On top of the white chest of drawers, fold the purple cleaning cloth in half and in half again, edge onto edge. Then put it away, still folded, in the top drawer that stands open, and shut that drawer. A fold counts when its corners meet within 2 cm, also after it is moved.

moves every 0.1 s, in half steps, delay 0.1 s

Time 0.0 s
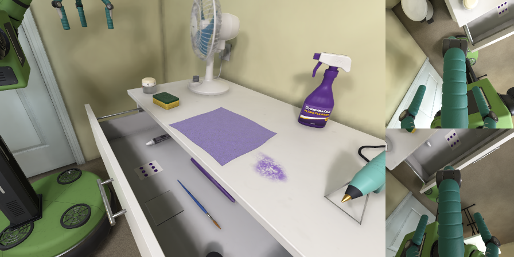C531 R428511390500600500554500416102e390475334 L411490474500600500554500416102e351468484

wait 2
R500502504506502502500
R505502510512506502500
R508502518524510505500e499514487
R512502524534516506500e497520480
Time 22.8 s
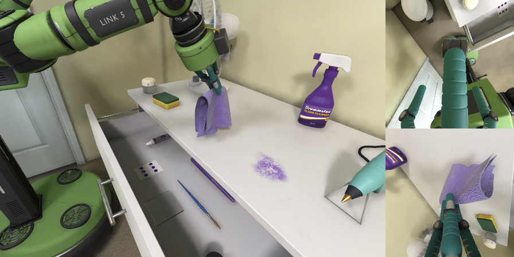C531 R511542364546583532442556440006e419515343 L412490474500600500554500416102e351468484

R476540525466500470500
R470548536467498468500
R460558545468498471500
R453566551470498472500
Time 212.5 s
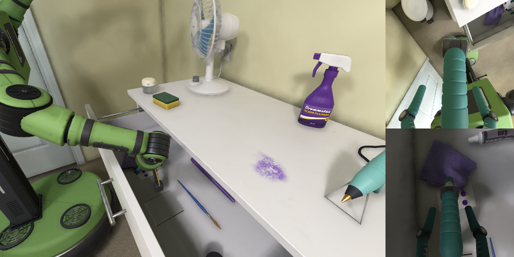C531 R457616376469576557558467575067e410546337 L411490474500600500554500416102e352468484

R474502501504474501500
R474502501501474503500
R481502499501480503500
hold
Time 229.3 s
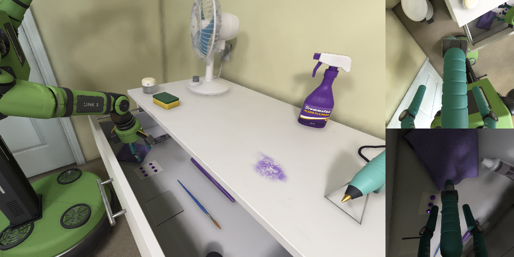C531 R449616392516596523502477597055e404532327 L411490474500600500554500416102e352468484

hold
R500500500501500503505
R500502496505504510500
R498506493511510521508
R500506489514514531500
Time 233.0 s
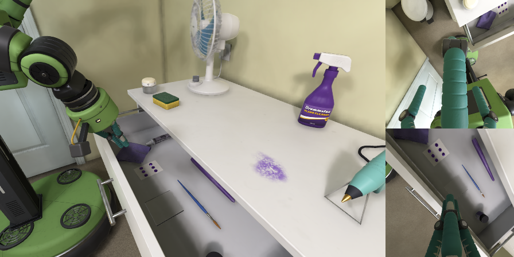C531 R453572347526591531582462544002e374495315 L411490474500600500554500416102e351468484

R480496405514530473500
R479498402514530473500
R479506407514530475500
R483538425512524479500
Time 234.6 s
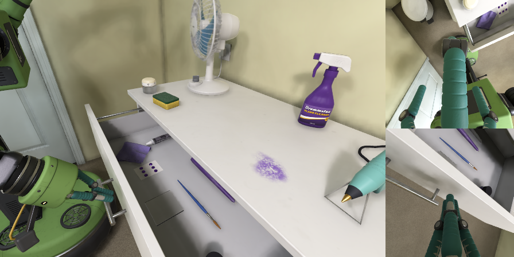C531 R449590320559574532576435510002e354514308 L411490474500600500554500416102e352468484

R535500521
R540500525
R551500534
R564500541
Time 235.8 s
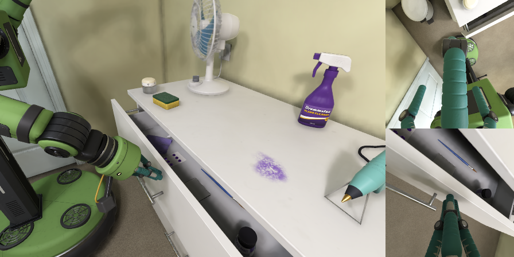C531 R476590337559575531576436510002e381513313 L411490474500600500554500416102e351468484

R558500539
R551498534
R545498529
R537498527
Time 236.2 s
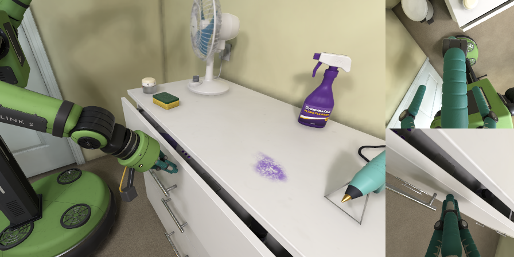C531 R485590343559575531576436510002e389516316 L411490474500600500554500416102e351468484

R534498523
R530498522
R530498522
R528498521
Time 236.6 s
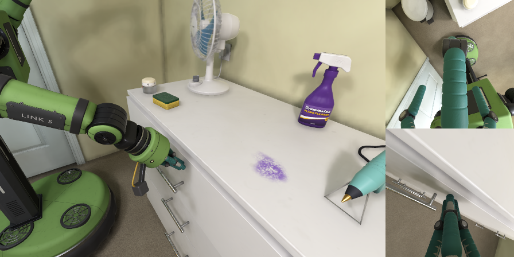C531 R489590346559575531576436510002e393518318 L411490474500600500554500416102e351468484

R522498517
hold
R504500501
hold
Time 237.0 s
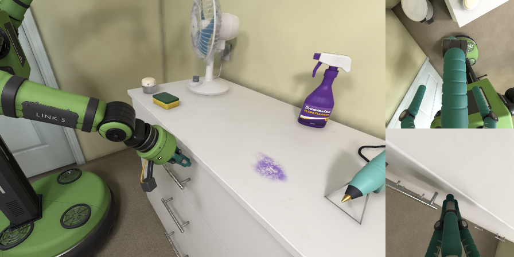C531 R493590348559574531576436510002e396519320 L412490474500600500554500416102e351468484

hold
hold
hold
hold
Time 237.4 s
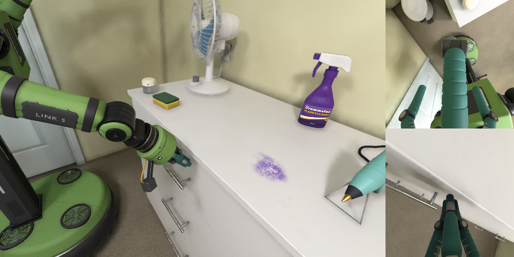C531 R493590348559574531576435510002e396520320 L411490474500600500554500416102e351468484

hold
hold
hold
hold
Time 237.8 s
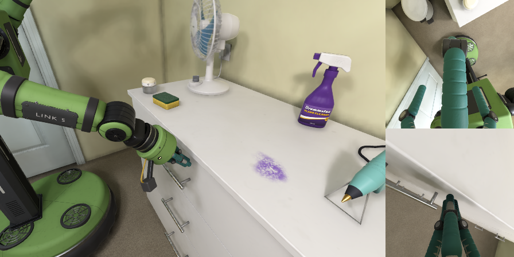C531 R493590348559574531576435510002e396520320 L411490474500600500554500416102e351468484

R469488480500500500521
R438476460500500500540
R415462443500502500540
R411452446500500500540
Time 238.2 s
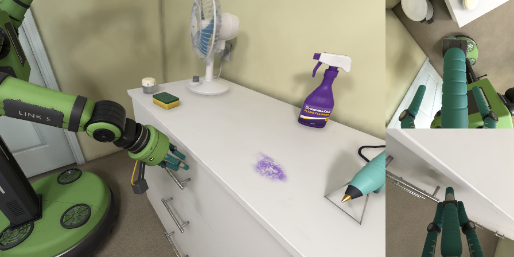C531 R487588344559574531576436510041e392517318 L412490474500600500554500416102e352468484

R417446448500500500532
R424448452
R448464468
R474482484
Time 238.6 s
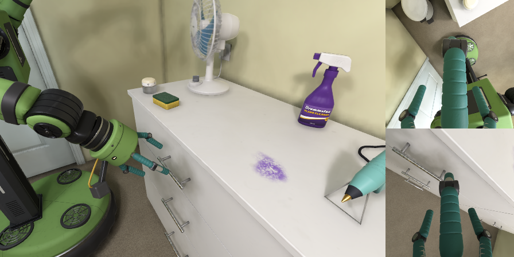C531 R473579335560574531576435510080e377509312 L411490474500600500554500416102e352468484

hold
hold
hold
hold
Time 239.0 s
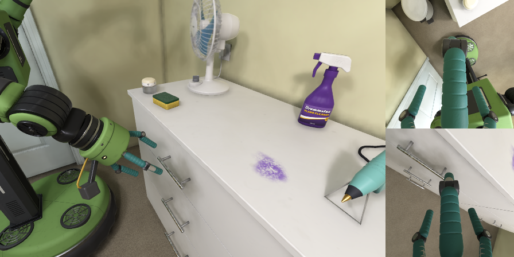C531 R471578334559574531576436510080e373508311 L412490474500600500554500416102e352468484

hold
hold
R500500500
hold
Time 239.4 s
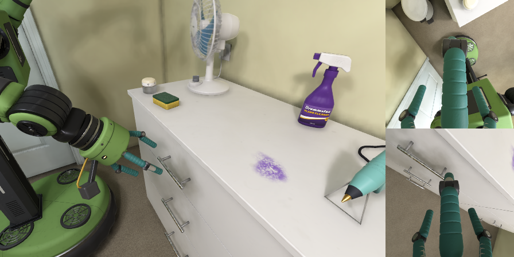C531 R471578334559574531576436510080e373508311 L411490474500600500554500416102e351468484

hold
hold
hold
hold
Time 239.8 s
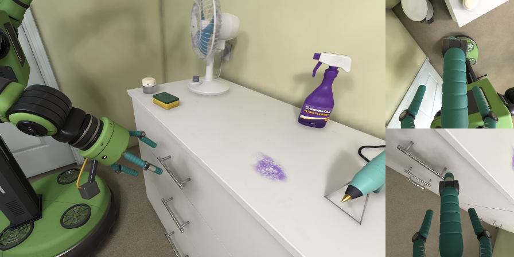C531 R471578334559574531576436510080e373508311 L411490474500600500554500416102e351468484

hold
hold
hold
hold
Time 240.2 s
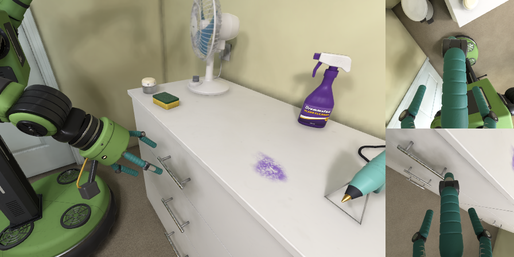C531 R471578334559574531576436510080e373508311 L411490474500600500554500416102e351468484

done
